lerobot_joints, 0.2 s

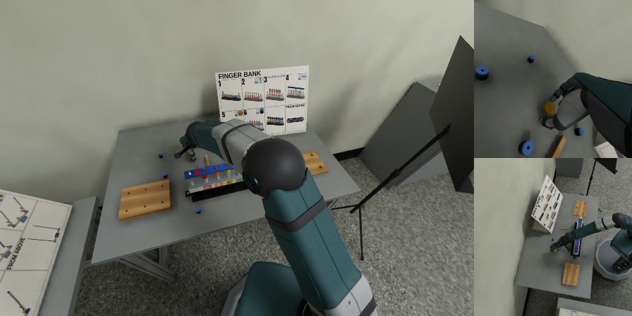R joints -57 42 81 20 0, 417 586 820, 0 0 -100, 54 84 0, 22, tips 15 21 124, 15 72 125, 7 43 74. Torso joints 480. Base. Head 22 50. Camera 11 203 1428, 59 24 -77, 38 -93 0
{"j1.pos": -57.4, "j2.pos": 42.2, "j3.pos": 80.8, "j4.pos": 20.3, "j5.pos": 0.2, "grip.pos": 23, "thumb_x.pos": 15.2, "thumb_y.pos": 20.9, "thumb_z.pos": 124.2, "index_x.pos": 15.5, "index_y.pos": 72.1, "index_z.pos": 125.2, "middle_x.pos": 6.6, "middle_y.pos": 43.3, "middle_z.pos": 73.7, "t1.pos": 480.4, "forward.pos": 0.0, "left.pos": 0.0, "turn_left.pos": 0.0, "pan.pos": 22.3, "tilt.pos": 50.1}

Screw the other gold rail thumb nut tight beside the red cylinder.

{"j1.pos": -57.4, "j2.pos": 42.1, "j3.pos": 80.8, "j4.pos": 20.2, "j5.pos": 0.2, "grip.pos": 18, "thumb_x.pos": 15.2, "thumb_y.pos": 25.9, "thumb_z.pos": 124.2, "index_x.pos": 15.5, "index_y.pos": 68.1, "index_z.pos": 125.2, "middle_x.pos": 6.6, "middle_y.pos": 43.3, "middle_z.pos": 73.9, "t1.pos": 480.4, "forward.pos": 0.1, "left.pos": 0.0, "turn_left.pos": 0.0, "pan.pos": 22.3, "tilt.pos": 50.1}
